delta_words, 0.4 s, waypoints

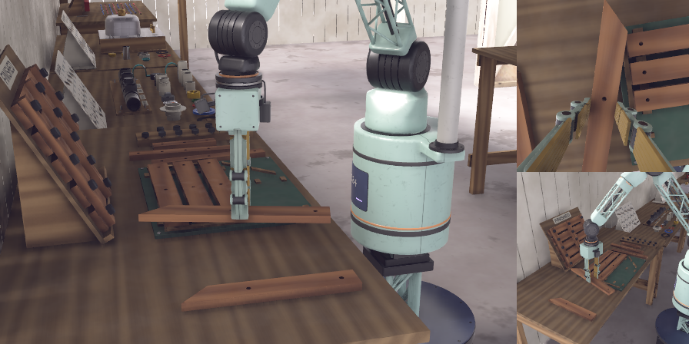R -42 527 1329, -1 100 -2, 5 2 100, 51. Base. Camera 613, 0 33 94, 100 1 0

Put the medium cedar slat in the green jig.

R right 4 away 96 tipaway 1 cw 26 tipright 1 close 10 B500500500
